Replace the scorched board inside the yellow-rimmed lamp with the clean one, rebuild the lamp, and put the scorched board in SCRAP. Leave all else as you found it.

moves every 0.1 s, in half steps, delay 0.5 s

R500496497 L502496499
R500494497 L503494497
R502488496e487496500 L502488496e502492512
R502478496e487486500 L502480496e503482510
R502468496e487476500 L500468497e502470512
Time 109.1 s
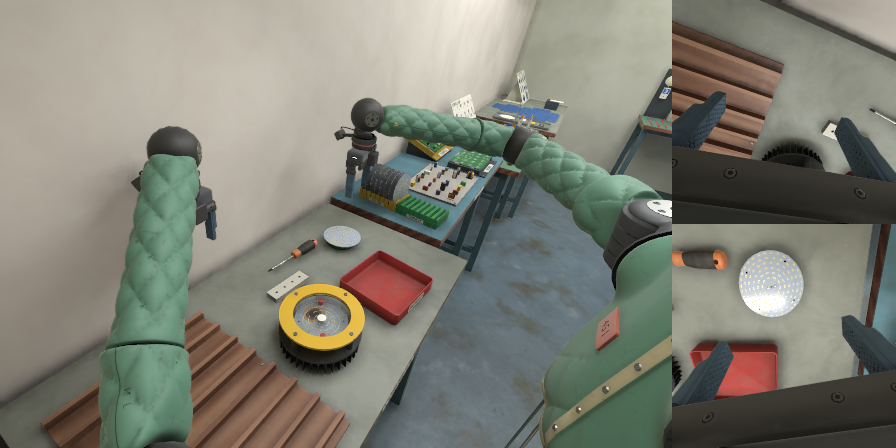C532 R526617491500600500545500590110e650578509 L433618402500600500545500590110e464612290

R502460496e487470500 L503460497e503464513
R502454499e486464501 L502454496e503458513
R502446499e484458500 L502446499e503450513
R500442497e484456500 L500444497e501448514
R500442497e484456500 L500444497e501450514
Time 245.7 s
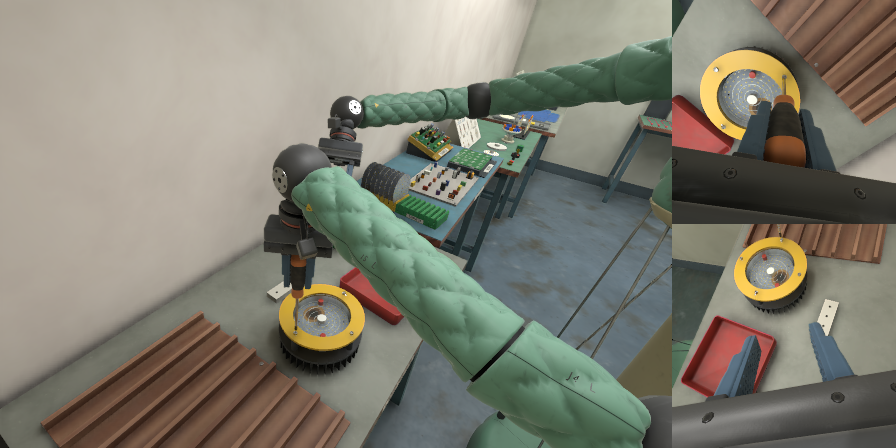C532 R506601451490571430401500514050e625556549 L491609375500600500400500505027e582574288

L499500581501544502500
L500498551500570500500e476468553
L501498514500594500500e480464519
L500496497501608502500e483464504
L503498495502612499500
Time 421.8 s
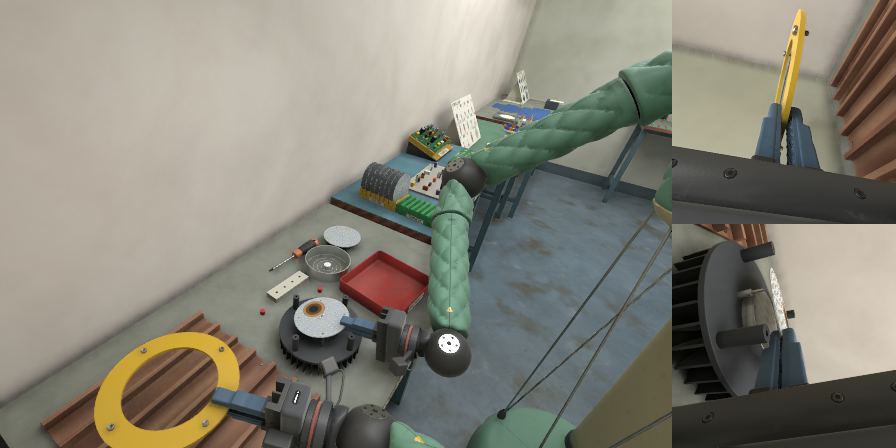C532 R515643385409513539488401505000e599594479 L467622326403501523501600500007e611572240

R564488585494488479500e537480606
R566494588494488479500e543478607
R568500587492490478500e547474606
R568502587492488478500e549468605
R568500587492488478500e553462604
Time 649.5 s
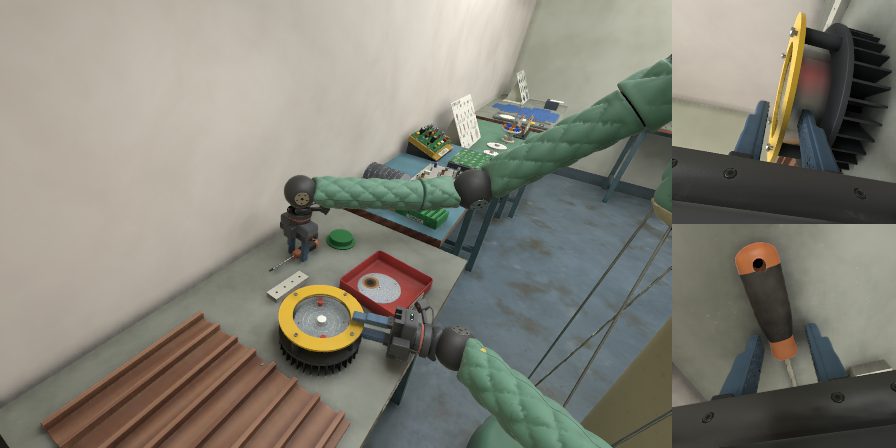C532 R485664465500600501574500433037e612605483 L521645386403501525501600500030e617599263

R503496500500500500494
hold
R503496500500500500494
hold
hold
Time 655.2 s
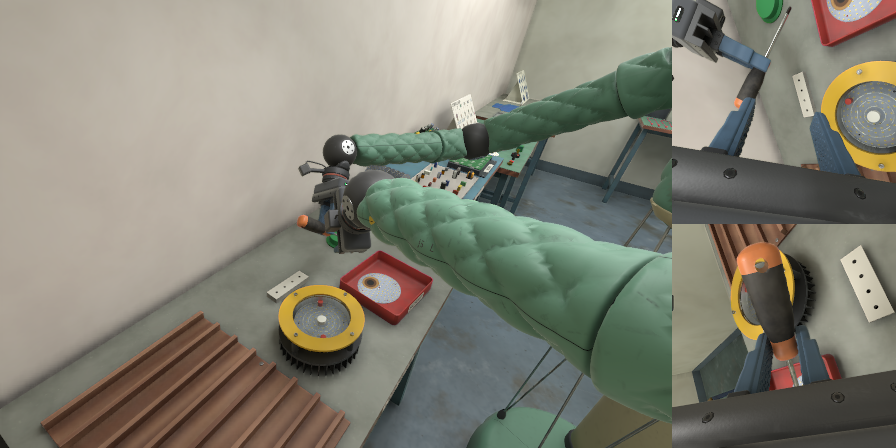C532 R503620432490570429430545555025e622584529 L507599405488574566511567427056e575525262

R502496499500498503500 L501532543498508501500
hold
R503494497501500502500
hold
R503496497
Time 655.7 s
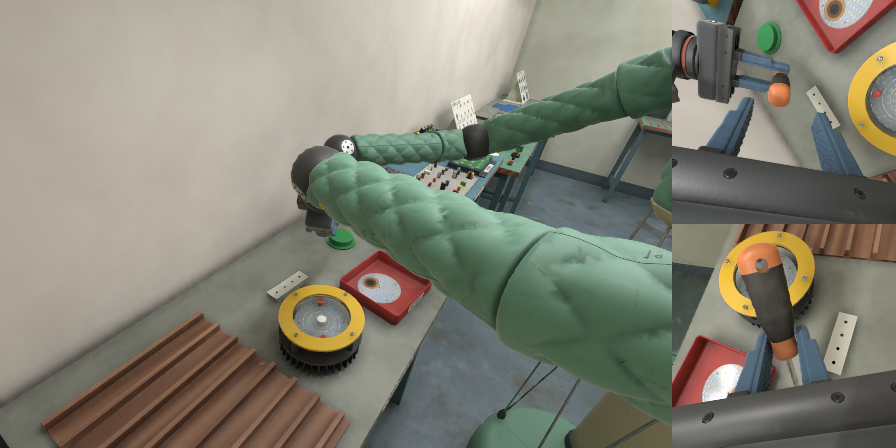C532 R504620432491570430401501514025e622584528 L501600416509575566490566426059e569533278

L502498499
R502500499 L500500500
hold
L502498499
R503496497
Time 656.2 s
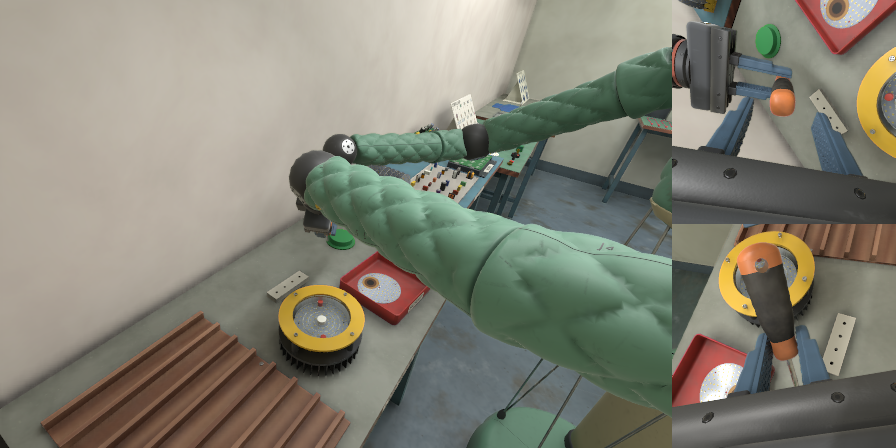C532 R504620432490571430401500514025e623584528 L502601418509575566489566426059e569534279

hold
hold
L508524522
L512552547e488540564
L515564557e488546571
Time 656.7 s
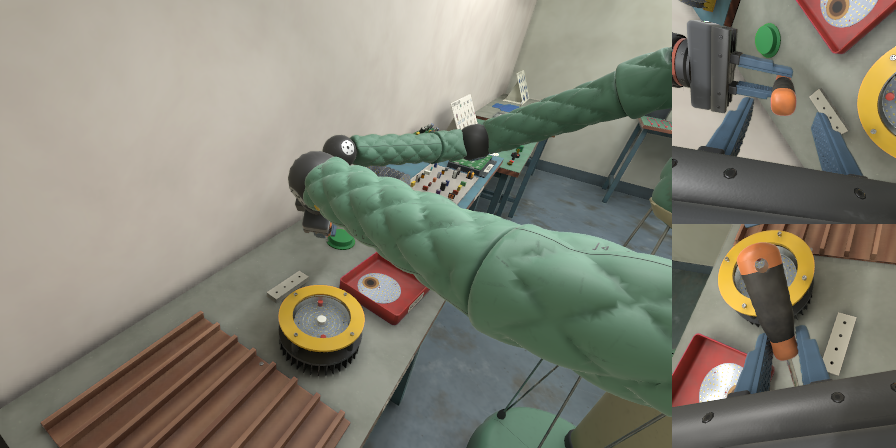C532 R504621432490570430401500514025e623584528 L501602418509575565489566426059e569534280

L509552546e492542563
L508538532e496534549
L505520519
L505508506
hold
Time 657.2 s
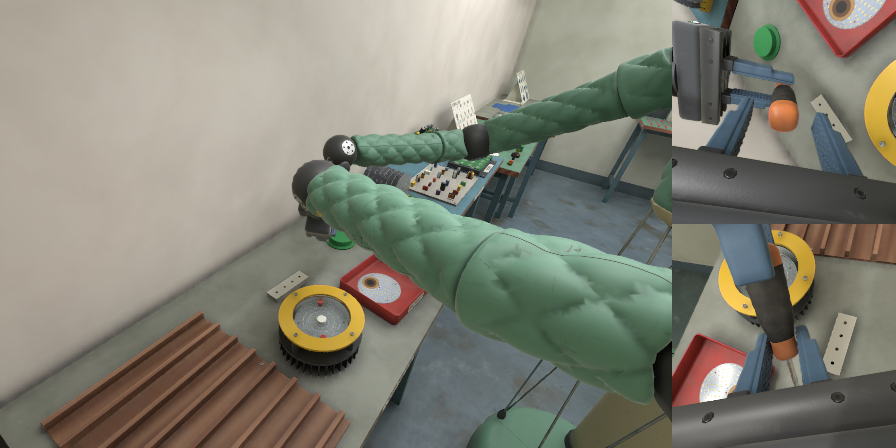C532 R504621432490571430401500514025e623584528 L503610426509575565489566426059e567539287

hold
L502496499500500500460
L502496499500500500460
L502496499500500500460
L503496497500500500460
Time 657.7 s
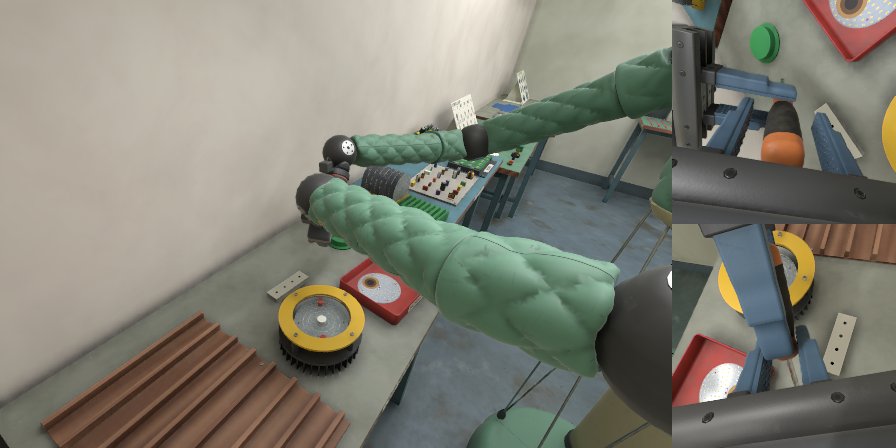C532 R504621432490571430401500514025e623584528 L504617431509575565490566426059e567542292

L503496497500500500469
hold
hold
hold
R502496499
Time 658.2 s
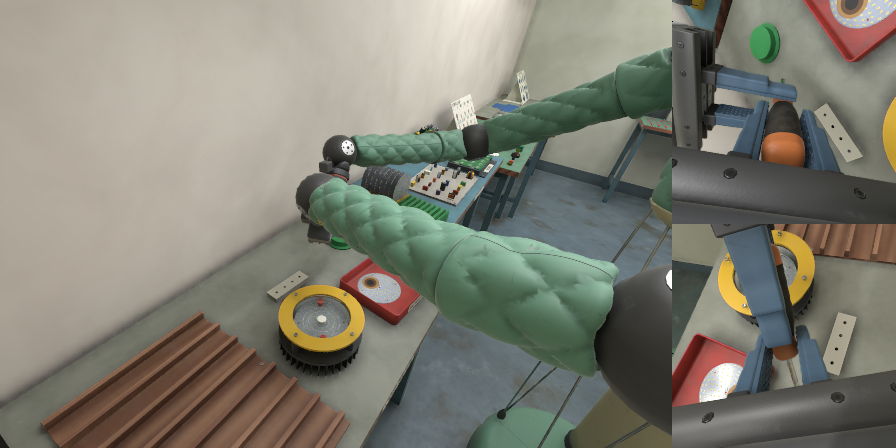C532 R504621432490570430401500514025e623584528 L504617431509575565490566426027e567542292

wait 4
L505496496
hold
hold
hold
R500496500500500500525
hold
hold
hold
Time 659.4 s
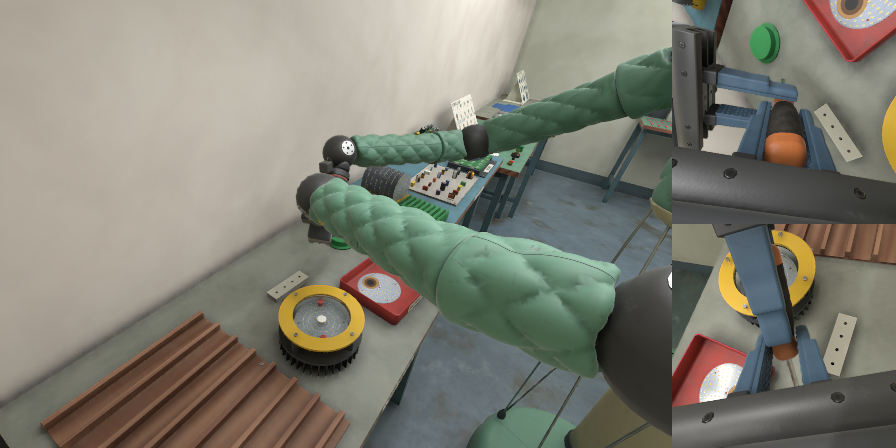C532 R504621432491570430401500514025e623584528 L504617431509575566490566426027e567542292

hold
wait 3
R503496497
R503494497
hold
R503496497
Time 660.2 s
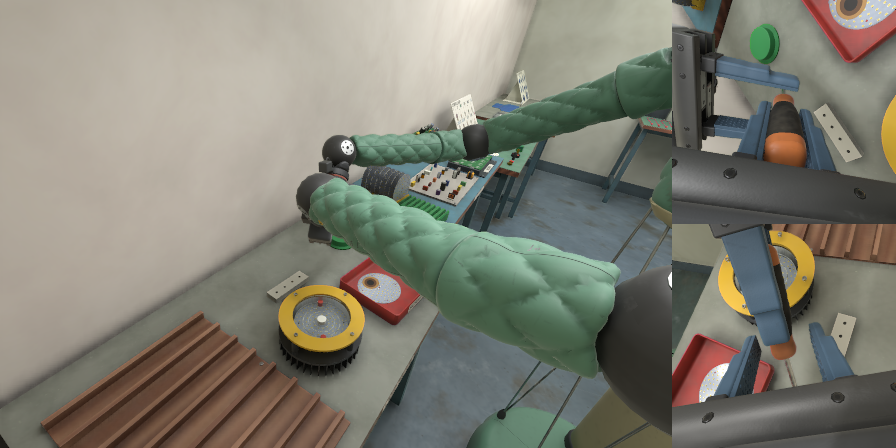C532 R503621432491570430401500514050e622584528 L504617431509575565490566426027e567542292

hold
R504492502
R506472523
R508448545
R509434559
R511434558e501468527 L505494496499498498500
R511436558e501466527 L512488483489490499500
R510440554 L520480468477482498500
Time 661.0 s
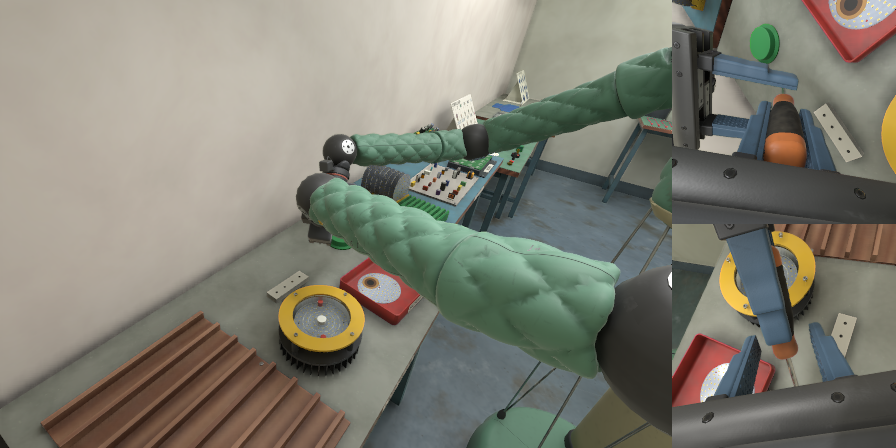C532 R504619433491570430401501514050e623584529 L504617431509575565490566426027e567542292

R508460532 L523476458473478496500
R504482512 L526476456472478494500
R503496497 L526478459471478496500e486434511
L523480461471478496500e485432520
L522482464471478496500
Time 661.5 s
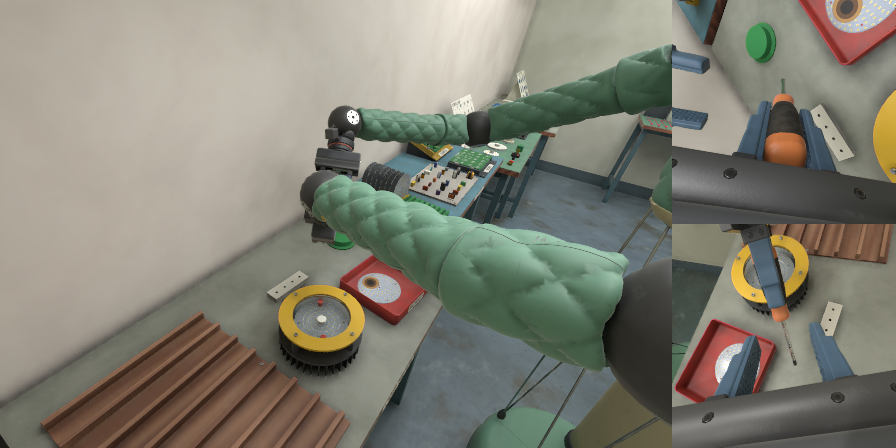C532 R506604448491570430401500514050e626576538 L505616429507578562494562422027e566540291

L522484464471478496500
L521484465471478496500
L518484462471476496500
Re485504484 L518486465471476496500e490462539
L516488466471478496500e492466540
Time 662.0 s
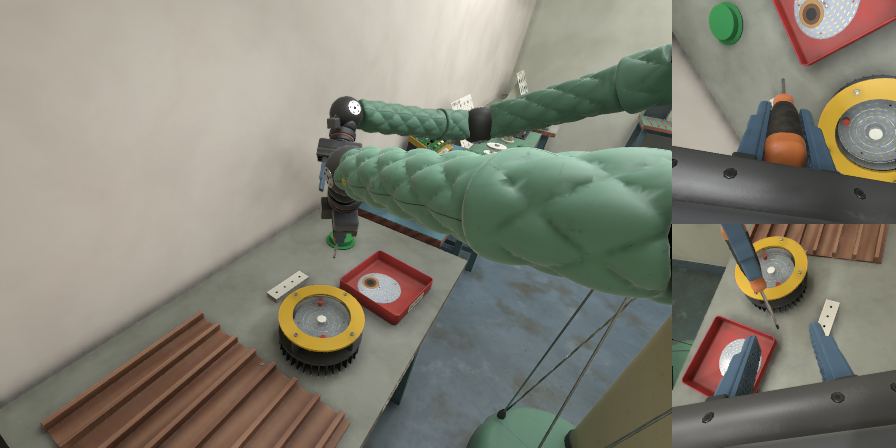C532 R506601451491570430401501514050e628574541 L512611418500592538516538409027e563515289

L516490466471478496500e491476543
L515490467473472496500e493480539
L512494480483444495500e493488536
L505496493495414497500e494500528
L502500496499396498500e495508522
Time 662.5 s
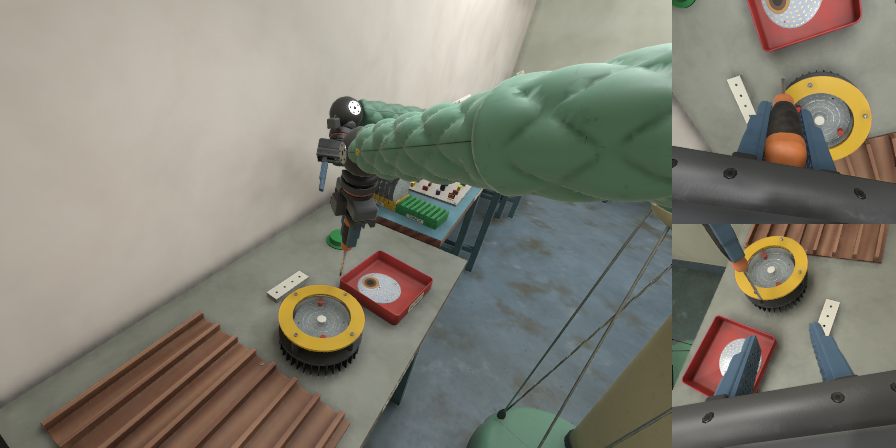C532 R506601451491570430401500513050e628574541 L516608409498599513536512408027e561501294

L502500496500392500500
L502498499500394500500e497506518
L502500499500396500500
L502498499500396500500e497504518
L503500497500392500500
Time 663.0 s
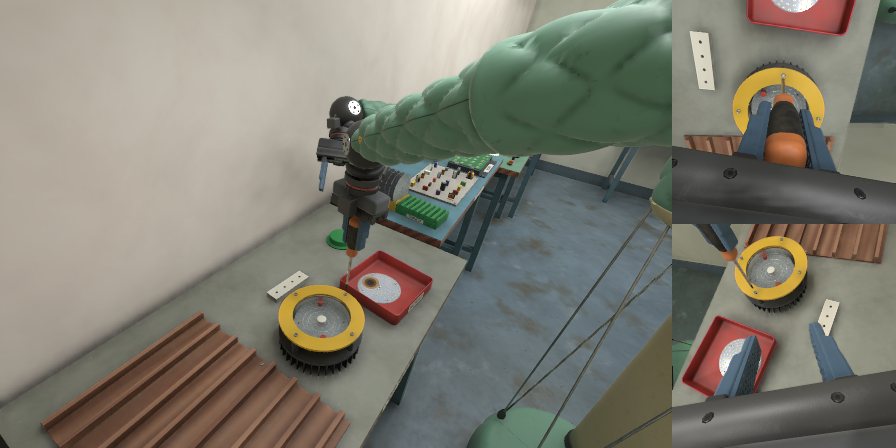C532 R506601451491570430401500514050e628574541 L518608405500600500582499443027e561496299

L502498499500396500500e496500521
L503500497500394500500
L500498497498394501500e496504521
L502500496498392501500e496504521
L502498496501394502500e496500521
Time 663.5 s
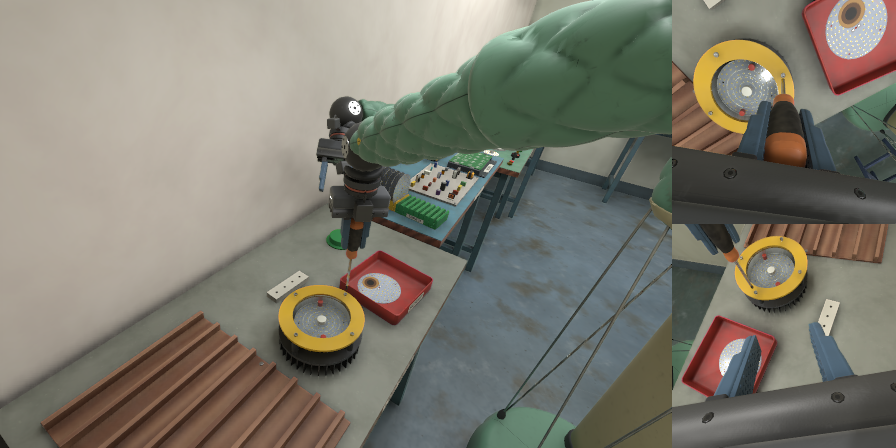C532 R506601451491570430401500514050e628574541 L518608405501600500594499535027e561493300

L503498497501394502500
L503500497500392500500e496502524
L503500497500394500500
L503498497500396500500e497496525
L503498497500402500500
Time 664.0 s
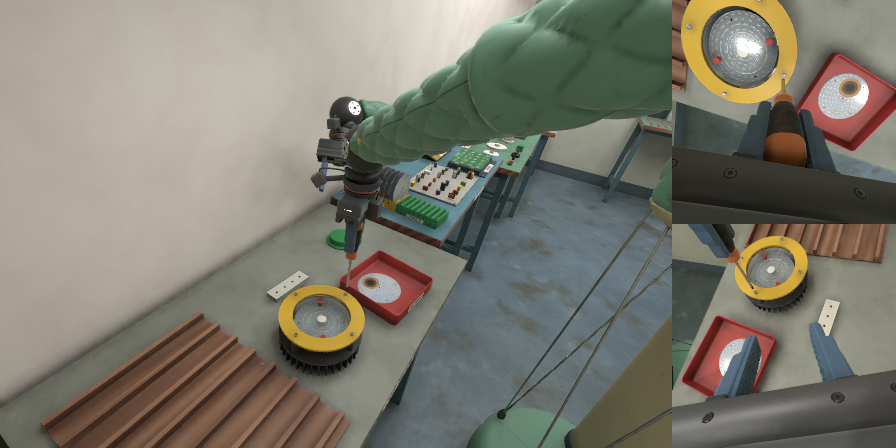C532 R506601451491570430401500513050e628574541 L517609405500600500526500597027e561489303

L502496499500436500500
L503498497501476502500
hold
L502496496500500500500
hold
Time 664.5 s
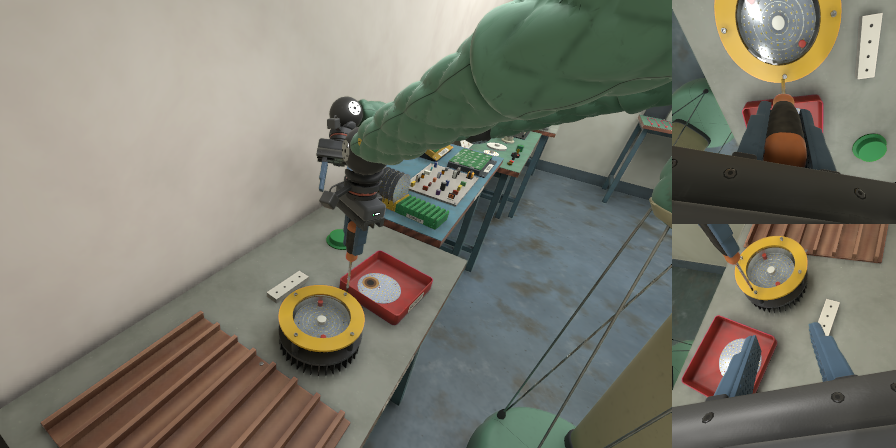C532 R506601451491570430401500513050e628574541 L518610405500600500436500577027e561485306

hold
L500496500500516500500
L500496500500534500500e495524509
L499496498500542500500
L499498498501544502500
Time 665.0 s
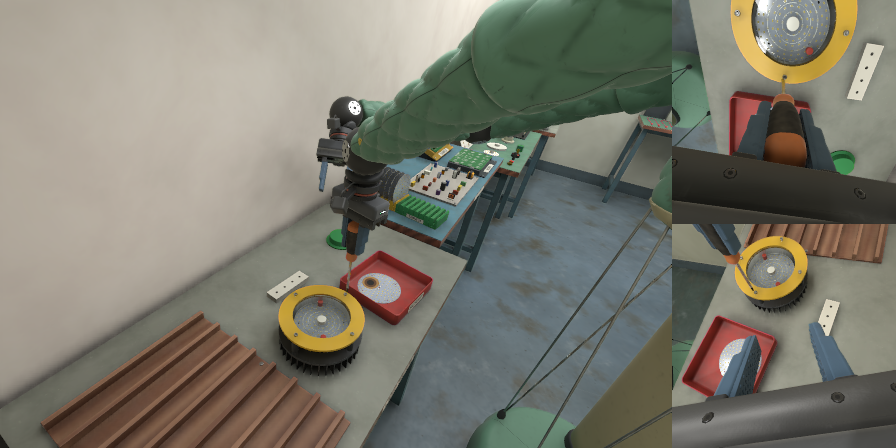C532 R506601451491570430401500514050e627574541 L518610405500600500428500569027e561485306

L500498497500558500500e495530507
L503498497500570500500
L503504500500548500500
L504512499
L502514499500506500500
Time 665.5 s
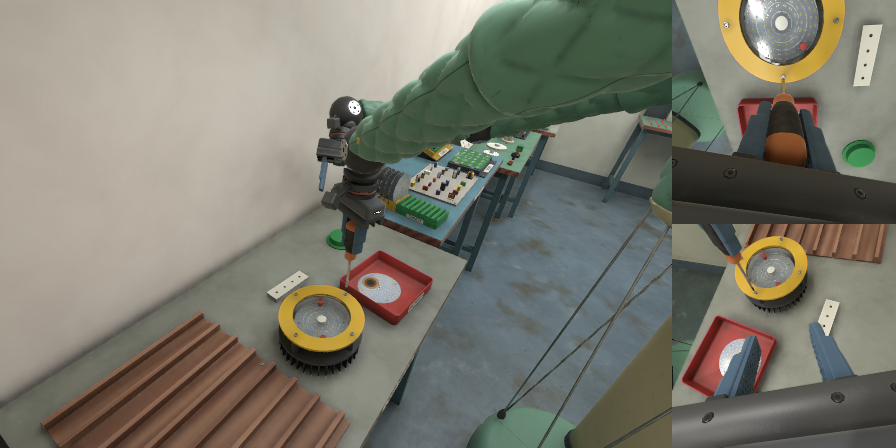C532 R506601451491570430401500514050e628574541 L517610405500600500449500586027e560487306

L502510499501508502500
L503508497501520502500e496522514
L503508497501536502500e496524511
L502508499500568500500e497532505
L502508499500598500500e497536500
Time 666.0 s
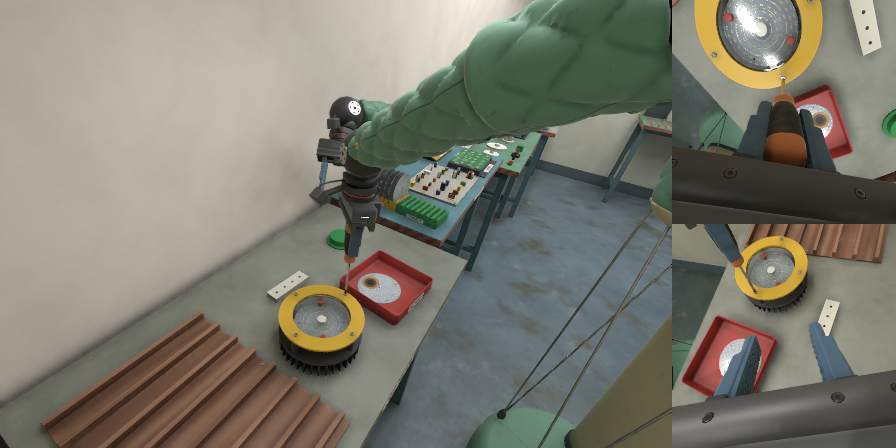C532 R506601451491570430401500514050e628574541 L517612405501600500482500598027e560490305

L503508497503612500500e496538501
L505508496503614500500e496538501
L506508498501616502500e497536500
L506508498501616502500e497536503
L506508498501616502500e497536503
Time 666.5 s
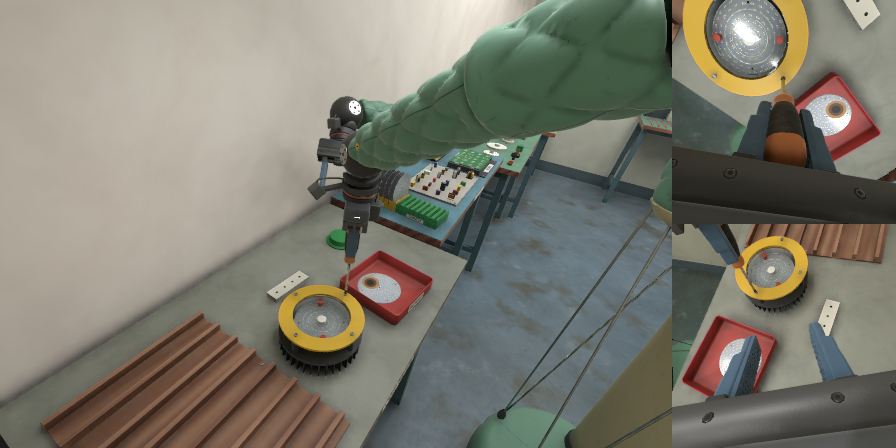C532 R506601451491570430401500514050e627574541 L517612406501600499529501596027e560492305

L505508496500616500500e498530501
L505508496500618500500e498530501
L506508495502616499500e498528501
L506508495502616499500e498530501
L506508495500616500500e498528504
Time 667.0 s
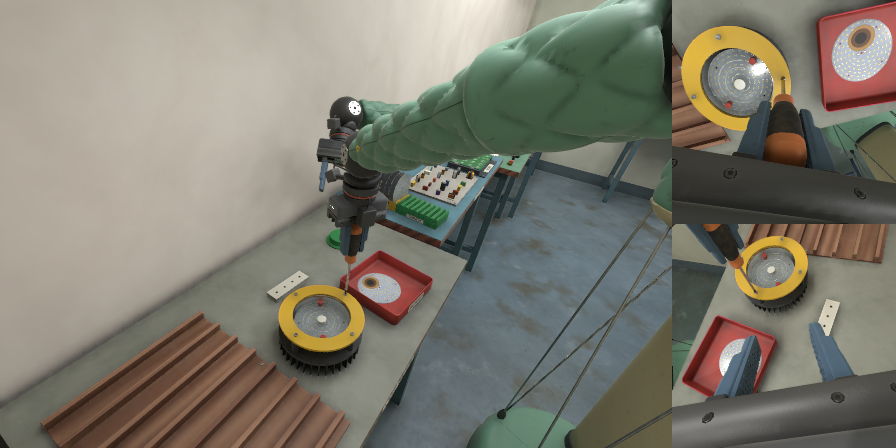C532 R506601451491570430401500514050e627574541 L518612406500600500597500524027e560496302

L506508495500616500500e498528504
L503508495500606500500e498528504
L503508495500568500500e498526507
L505508496500526500500
L503508497500506500500
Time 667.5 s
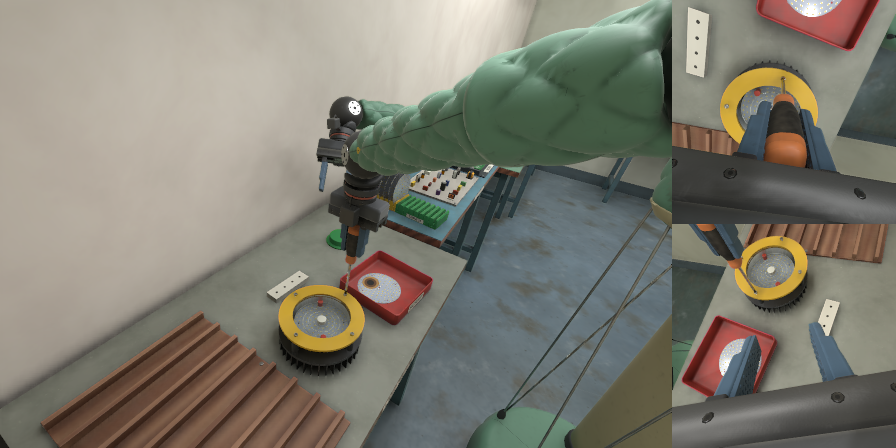C532 R506601451491570430401500514050e627574541 L518612405500600500569500428027e560498300

hold
hold
L503506497500520500500
L502504496500540500500
L502502496500548500500e498516510
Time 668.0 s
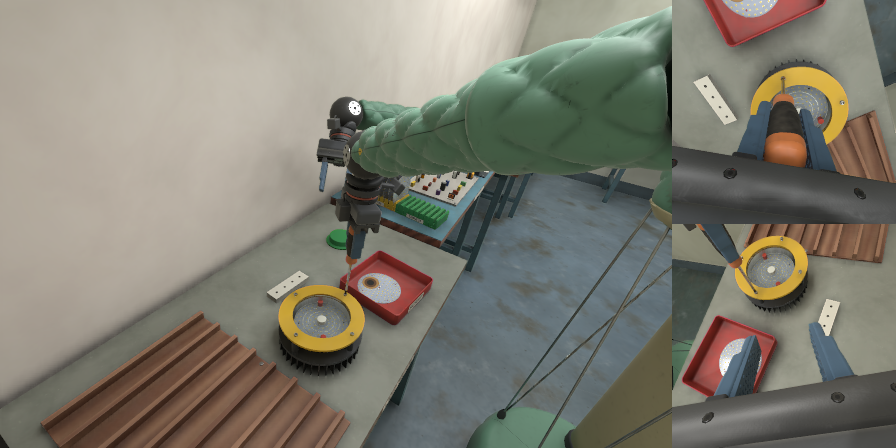C532 R506601451491570430401500514050e627575541 L518612405499600500525500403027e560500299

L502502496500552500500
L502502496500570500500e498518510
L502502496500588500500
L502502496500596500500e498522510
L503500497500592500500
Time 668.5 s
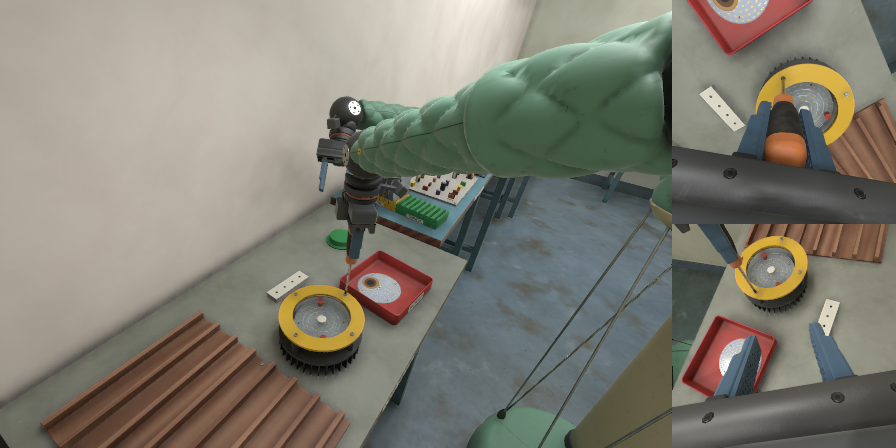C532 R506601451491570430401500514050e627574541 L518612405500600500502500400027e560501299

L503492497500558500500
L503484497500510500500e497504513
L503482497500454500500e497498515
L504490499500412500500e497504515
L506496498500392500500e497506515
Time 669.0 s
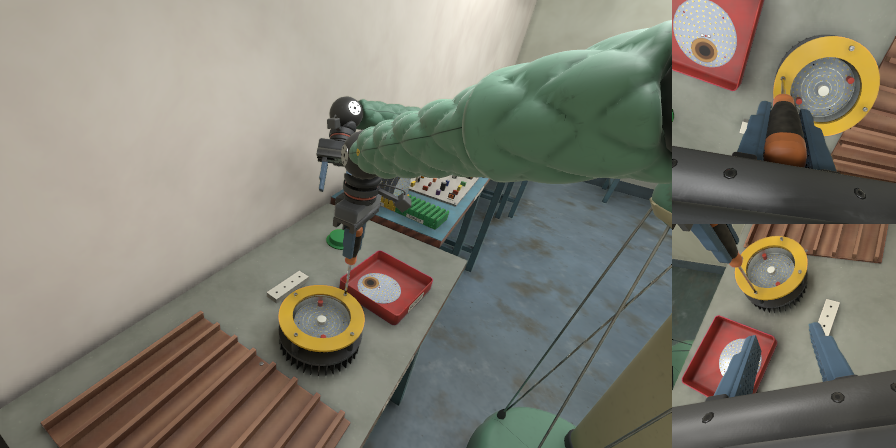C532 R506601451491570430401500514050e627574541 L517612405500600500434500425027e560502298

L503496497500388500500
L503496497500390500500e497504515
L502496499500388500500
L502496499498390501500e497502518
L503498500498396501500
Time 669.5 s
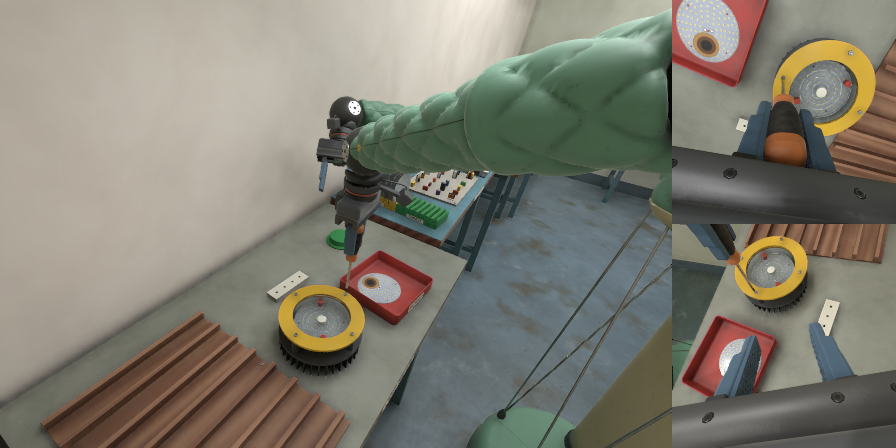C532 R506601451491570430401500514050e628574541 L518610405500600500471500404027e561499298

L503496500501434502500
hold
L503496497500496500500
hold
hold
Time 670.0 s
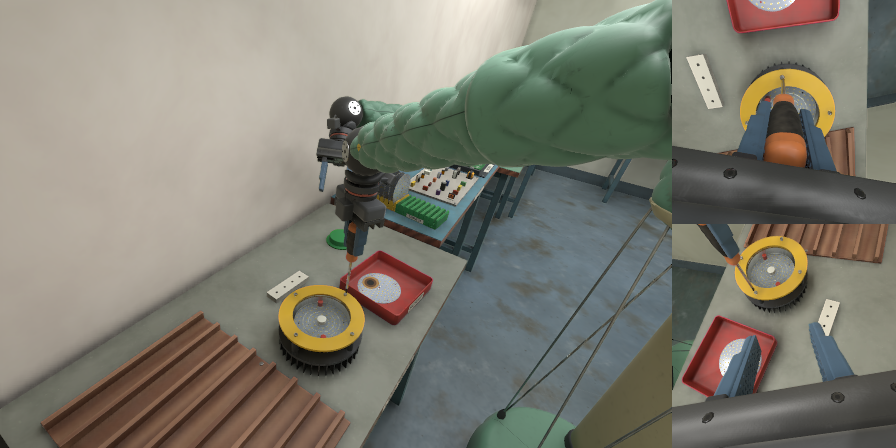C532 R506601451491570430401500514050e628574541 L518610405500600500564499423027e560497299

L500506497500504500500
L500514497500510500500e495522519
L502512499500522500500e497518515
L503502497500536500500e497516513
L503500497500562500500
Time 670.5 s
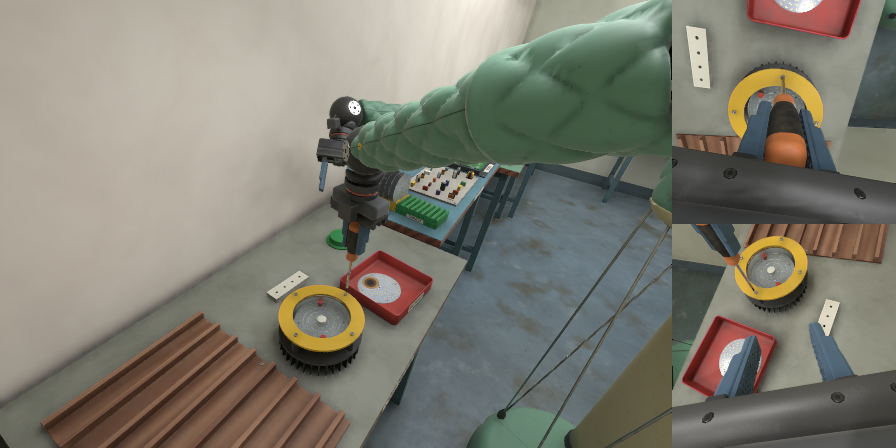C532 R506601451491570430401500513050e628574541 L518610405500600500572500431027e560497299

L503500495500586500500e498526504
L503500495500598500500e498524507
L502500496500604500500
L502500496500602500500e498522510
L502500496500600500500
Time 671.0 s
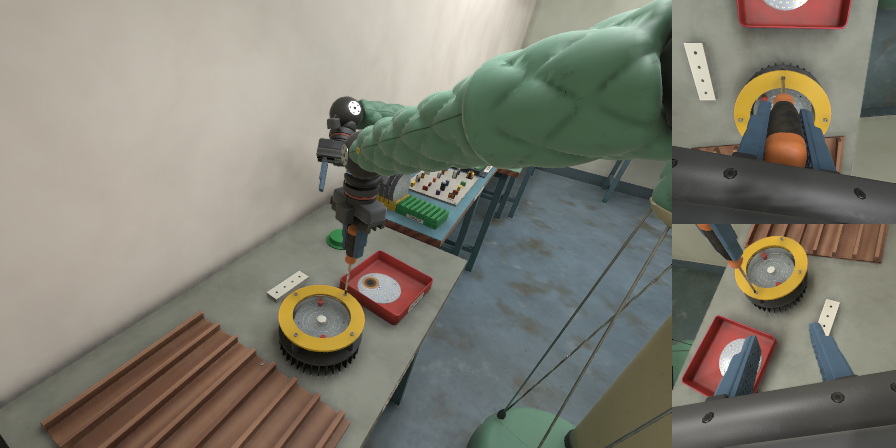C532 R506601451491570430401500514050e628574541 L518612405500600500550499414027e560499300

L502500496500602500500e498520510
L502498496500594500500
L502490496500558500500
L505482496500508500500
L503482497500454500500e497500515
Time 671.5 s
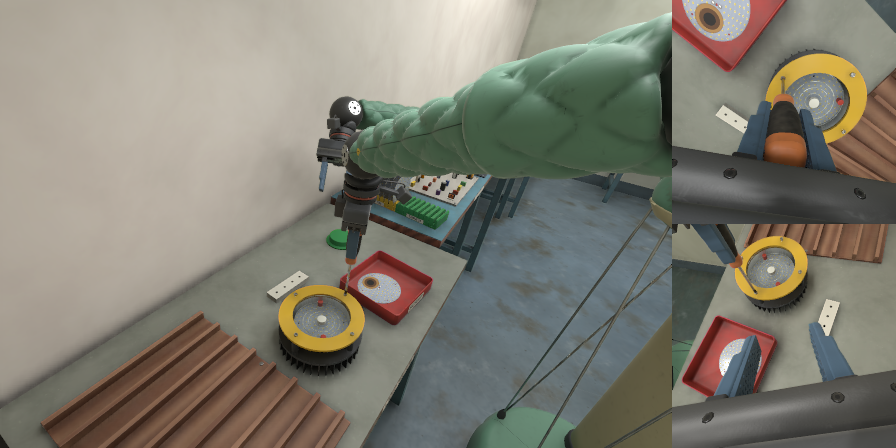C532 R506601451491570430401500514050e627574541 L518612405500600500463500407027e560501298

L504490499500414500500e497498518
L504496499500396500500e497502518
L503496497500390500500
L502498499500390500500e497508515
L502494499500390500500
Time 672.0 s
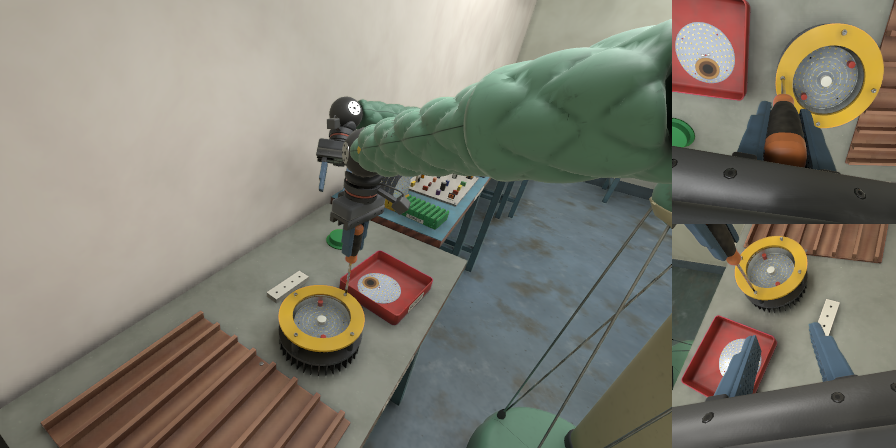C532 R506601451491570430401500514050e628574541 L518610404500600500438500422027e561500297

L503494500500390500500e497502518
L504498499500390500500
L503496500498392501500e496502521
L503498500500390500500
L501496502500392500500e496502521
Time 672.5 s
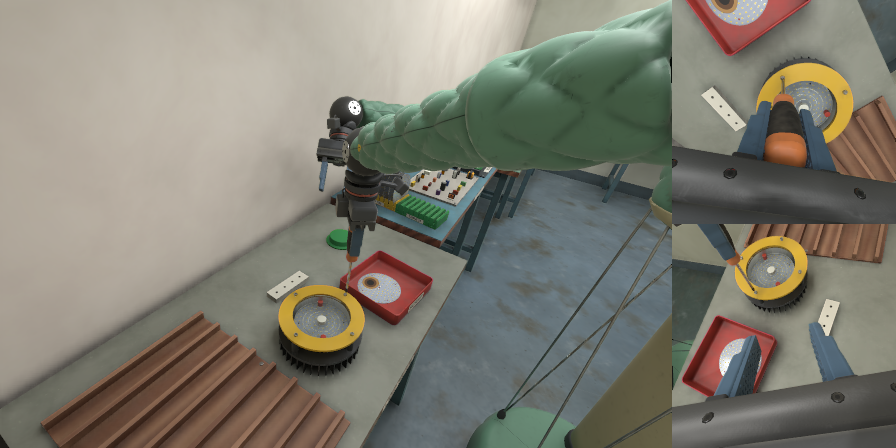C532 R506601451491570430401500514050e628574541 L518610405500600500529500404027e561498299

L502496499500392500500
L500494500500390500500e496498524
L500496497500388500500
L500496497500390500500e496502521
L502498496500392500500
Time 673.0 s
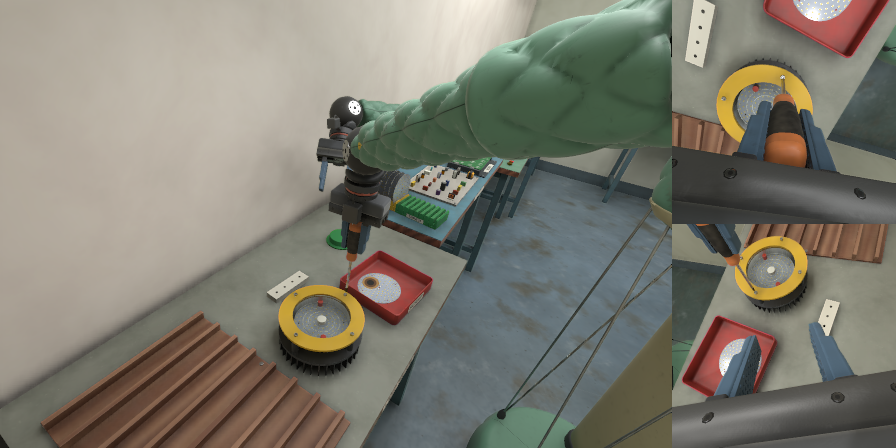C532 R506601451491570430401500514050e628574541 L518610405501600500596499471027e560496300

L500496497500392500500e496500524
L500496497500392500500
L502494499500392500500e496500524
L503496497500390500500
L500496497498392501500e497496525
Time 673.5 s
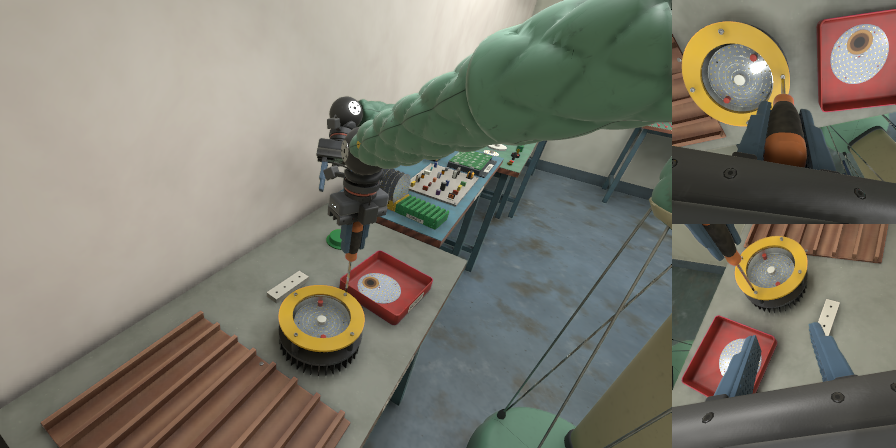C532 R506601451491570430401500513050e628574541 L517610405500600500576500565027e560492303

L502498496500390500500
L500496497500390500500e497494528
L503498495500398500500
L503494497501436502500
hold
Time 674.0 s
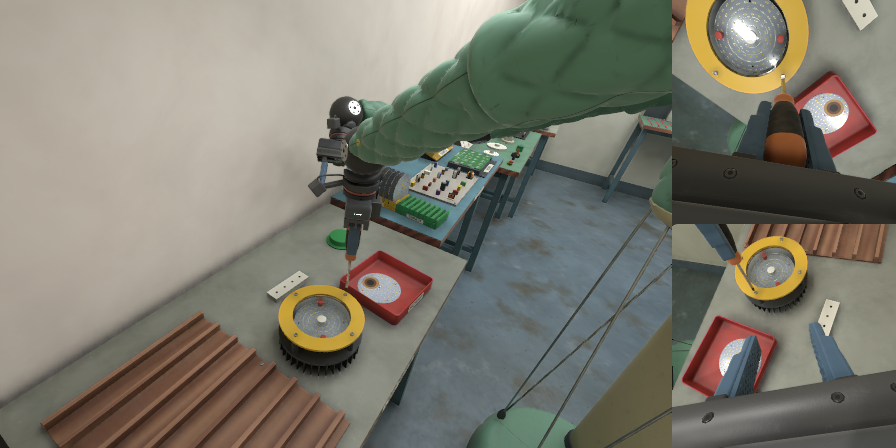C532 R506601451491570430401500514050e628574541 L517610405500600500488500599027e560487306

L500496497500496500500
hold
hold
L504504499498504501500
L504512499498510501500e493546503
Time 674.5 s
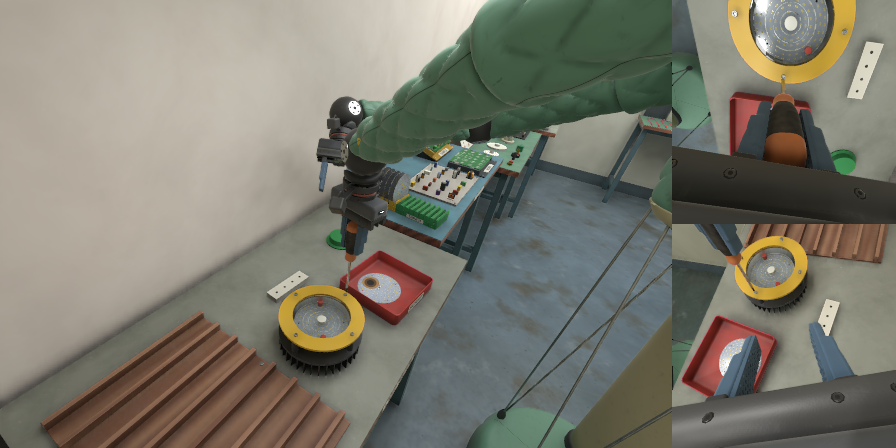C532 R506601451491570430401500514050e628574541 L517610405500600501428500569027e561483308

L502510499500520500500e492562491
L502504496502536499500
L503498497503564500500
L504498499501592502500e496534501
L503498500500602500500
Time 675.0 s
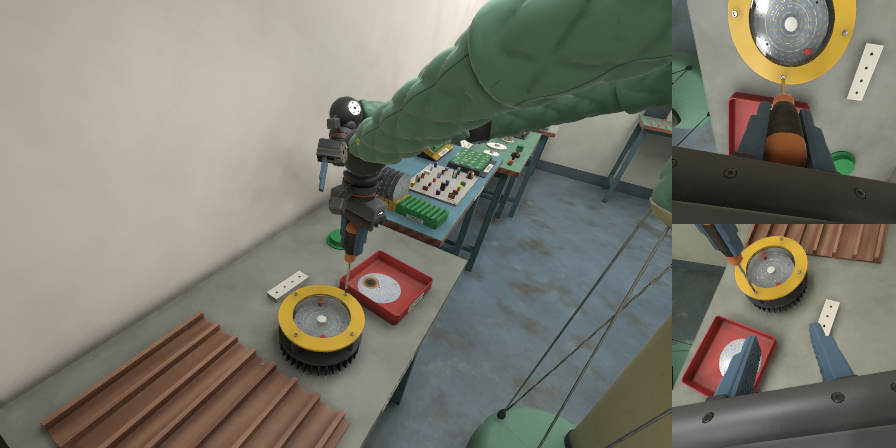C532 R506601451491570430401500513050e628574541 L517612405500600499430500571027e560485308

L503498500500604500500e497530505
L504498499500606500500
L504498499500606500500e497530505
L504498499500606500500
L506498498502606499500e497530505
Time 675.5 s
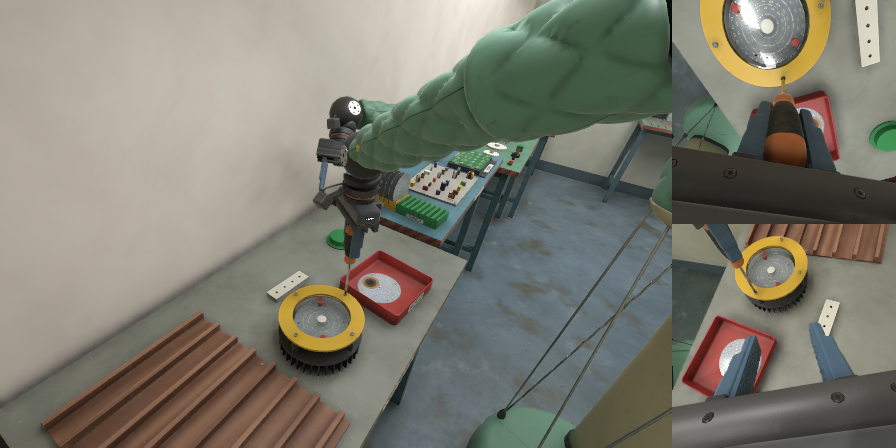C532 R506601451491570430401500514050e628574541 L517612405500600500485500599027e560492304

L505498496502606499500
L505498496502606499500e497530505
L505498496500604500500
L506498498500608500500e496524514
L503498497500606500500
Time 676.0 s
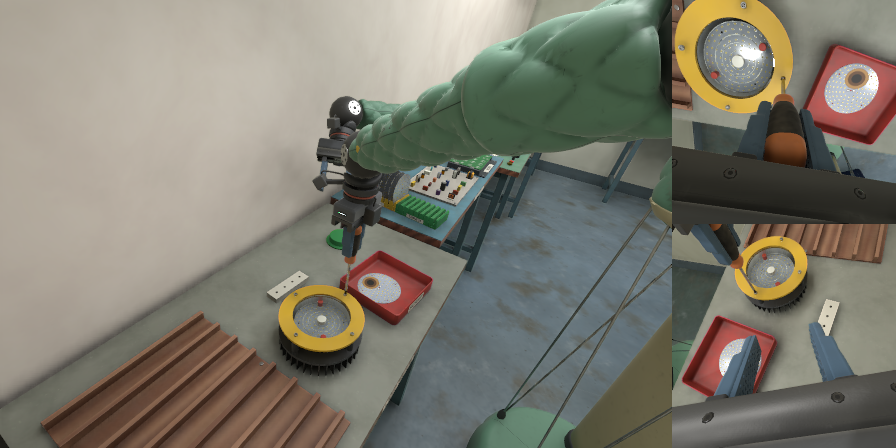C532 R506601451491570430401500514050e628574541 L517612406500600500572500569027e560496302

L503498497499606498500e498526507
L503498497500604500500e498522507
L503498495500606500500
L502498496500608500500e498524507
L502498496500606500500
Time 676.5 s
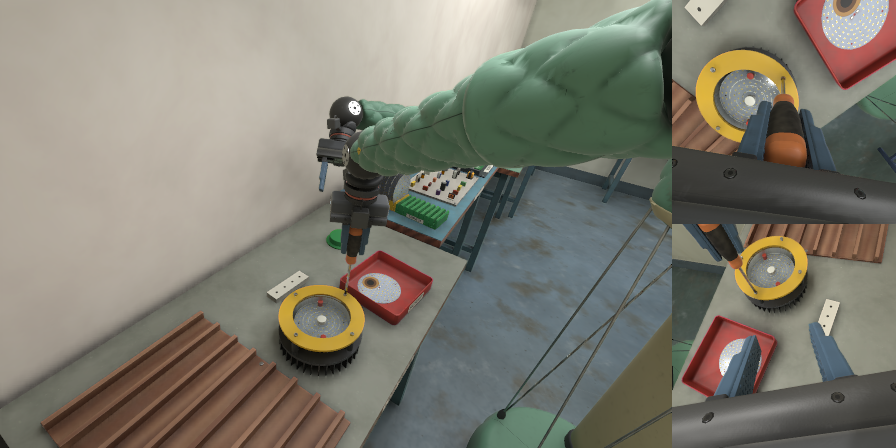C532 R506601451491570430401500513050e627574541 L518612405500600500598500479027e560498300

L502498496500606500500e496524514
L502498496500606500500e498520510
L502498496500604500500
L500498497500608500500e498522510
L500498497500608500500
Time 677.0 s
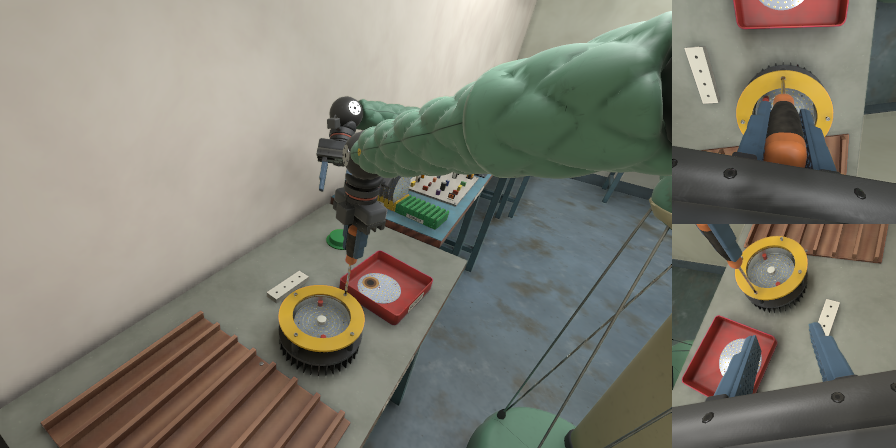C532 R506601451491570430401500514050e628574541 L518612405500600500540500409027e560501298

L500498497500596500500e497516513
L503490497500560500500
L503480497500510500500
L503482497500456500500
L502490499500414500500e497506515
